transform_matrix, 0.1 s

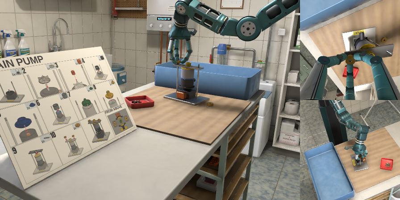R 606 168 177, 0 1 -100, -80 60 1, 22, tips 0 -18 152, 17 10 152, -17 10 152. Base. Camera -196 1160 371, 67 -68 -29, -71 -70 2
matrix: -0.605 -0.796 -0.005 0.606 -0.796 0.605 0.009 0.168 -0.005 0.009 -1.000 0.177; gripper: 0.022; thumb: 0.000 -0.018 0.152; index: 0.017 0.010 0.152; middle: -0.017 0.010 0.152
base: 0.000 0.000 0.000

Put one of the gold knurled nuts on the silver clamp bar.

matrix: -0.914 -0.405 -0.001 0.606 -0.405 0.914 0.003 0.168 0.000 0.003 -1.000 0.177; gripper: 0.007; thumb: 0.000 -0.007 0.147; index: 0.005 0.003 0.145; middle: -0.003 0.002 0.145
